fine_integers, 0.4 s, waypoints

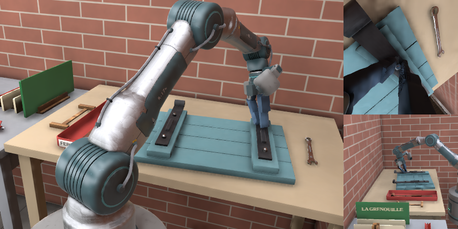R 577 -323 57, -28 -24 -93, -70 -62 37, 11. Base. Camera -460 -280 518, 88 23 -41, 27 -96 4
57697,-32345,5719,25419,-11457,-2253,1116,0,0,0

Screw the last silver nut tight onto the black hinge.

57602,-31974,5273,19492,-20935,-4023,960,0,-4,2
